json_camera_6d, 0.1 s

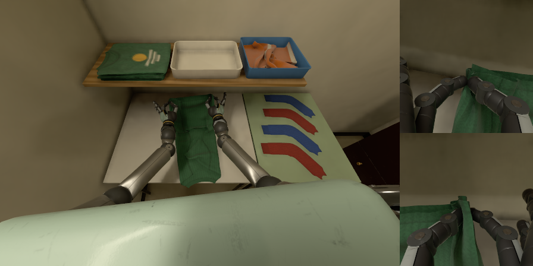R 77 -213 854, -15 -83 54, 99 -14 6, 0, tips 0 -10 146, 23 78 145, 0 8 148, -23 77 145. L -185 -176 836, -11 -82 56, 99 -13 0, 0, tips 0 11 144, 23 -84 143, 0 -6 146, -23 -86 142. Base. Head -6 59. Camera 1596, 0 -52 -86
{"right": {"position": [0.077, -0.213, 0.854], "rotation": [-0.021, -0.547, -0.837, 0.989, -0.136, 0.063], "gripper": 0.000, "thumb": [0.000, -0.010, 0.146], "index": [0.023, 0.078, 0.145], "middle": [0.000, 0.008, 0.148], "ring": [-0.023, 0.077, 0.145]}, "left": {"position": [-0.185, -0.176, 0.836], "rotation": [-0.071, -0.557, -0.827, 0.992, -0.127, 0.001], "gripper": 0.000, "thumb": [0.000, 0.011, 0.144], "index": [0.023, -0.084, 0.143], "middle": [0.000, -0.006, 0.146], "ring": [-0.023, -0.086, 0.142]}, "base": [0.000, 0.000, 0.000], "head": [-0.110, 1.026]}

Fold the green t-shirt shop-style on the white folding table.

{"right": {"position": [0.077, -0.214, 0.858], "rotation": [-0.023, -0.548, -0.836, 0.989, -0.136, 0.062], "gripper": 0.000, "thumb": [0.000, 0.023, 0.123], "index": [0.023, 0.078, 0.145], "middle": [0.000, -0.042, 0.107], "ring": [-0.023, 0.078, 0.145]}, "left": {"position": [-0.186, -0.176, 0.839], "rotation": [-0.070, -0.559, -0.826, 0.992, -0.128, 0.002], "gripper": 0.000, "thumb": [0.000, -0.020, 0.124], "index": [0.023, -0.089, 0.140], "middle": [0.000, 0.038, 0.110], "ring": [-0.023, -0.087, 0.141]}, "base": [0.000, 0.000, 0.000], "head": [-0.110, 1.026]}
